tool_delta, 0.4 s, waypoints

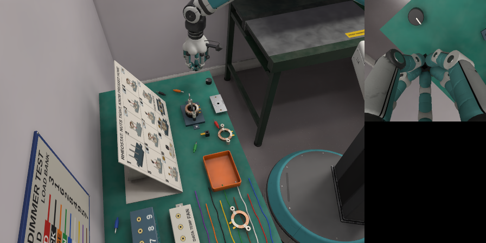R 1 786 922, -2 100 0, -98 -2 -20, 14, tips 0 -14 146, 14 -4 146, 9 12 147, -9 12 147, -13 -4 146. Camera 884, -6 78 62, 100 7 0

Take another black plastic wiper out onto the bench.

R489494560499499500486t500509495i488504493m492489492r508488492l512504493
